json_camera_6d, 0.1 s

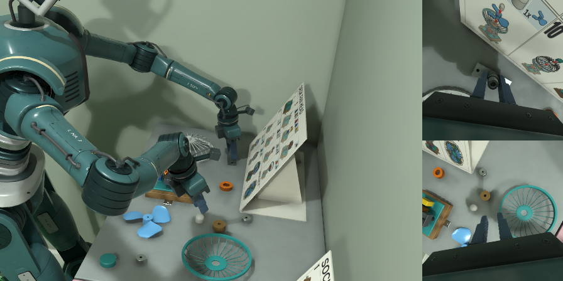R -28 164 1343, 29 72 63, 53 43 -73, 21. L 72 43 1788, 12 85 51, 28 46 -84, 24. Base. Camera 882, 8 -88 -46
{"right": {"position": [-0.028, 0.164, 1.343], "rotation": [0.797, -0.545, 0.259, 0.531, 0.429, -0.731], "gripper": 0.021}, "left": {"position": [0.072, 0.043, 1.788], "rotation": [0.952, -0.246, 0.183, 0.281, 0.465, -0.840], "gripper": 0.024}, "base": [0.000, 0.000, 0.000]}

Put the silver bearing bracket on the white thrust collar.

{"right": {"position": [-0.028, 0.164, 1.343], "rotation": [0.797, -0.545, 0.259, 0.531, 0.429, -0.731], "gripper": 0.021}, "left": {"position": [0.072, 0.040, 1.786], "rotation": [0.952, -0.247, 0.182, 0.281, 0.465, -0.840], "gripper": 0.000}, "base": [0.000, 0.000, 0.000]}
